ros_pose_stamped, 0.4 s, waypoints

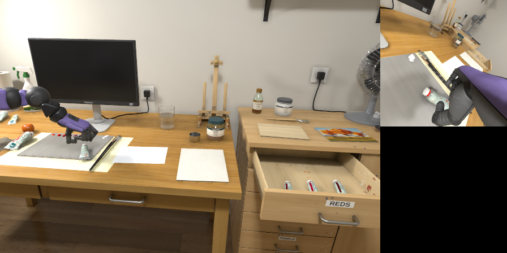R 320 331 116, -2 6 -100, 94 34 1, 22, tips 16 20 106, 17 77 105, 6 36 87, -9 31 79, -18 32 70. Base. Camera 821 -510 545, -8 93 -37, 100 9 2
pose: {position: {x: 0.3196, y: 0.3314, z: 0.1162}, orientation: {x: -0.572, y: -0.819, z: -0.022, w: 0.025}}
gripper: {position: 0.0219}
thumb: {thumb_x: 0.0162, thumb_y: 0.0196, thumb_z: 0.1055}
index: {index_x: 0.0166, index_y: 0.0769, index_z: 0.1051}
middle: {middle_x: 0.0061, middle_y: 0.0361, middle_z: 0.0866}
ring: {ring_x: -0.0085, ring_y: 0.0314, ring_z: 0.0787}
little: {little_x: -0.0178, little_y: 0.0322, little_z: 0.0702}
base: {forward: 0.0000, left: 0.0000, turn_left: 0.000}

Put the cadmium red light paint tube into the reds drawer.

pose: {position: {x: 0.3199, y: 0.3333, z: 0.1132}, orientation: {x: -0.526, y: -0.850, z: -0.016, w: 0.021}}
thumb: {thumb_x: 0.0165, thumb_y: 0.0195, thumb_z: 0.1054}
index: {index_x: 0.0166, index_y: 0.0775, index_z: 0.1050}
middle: {middle_x: 0.0058, middle_y: 0.0358, middle_z: 0.0868}
ring: {ring_x: -0.0085, ring_y: 0.0313, ring_z: 0.0781}
little: {little_x: -0.0177, little_y: 0.0323, little_z: 0.0708}
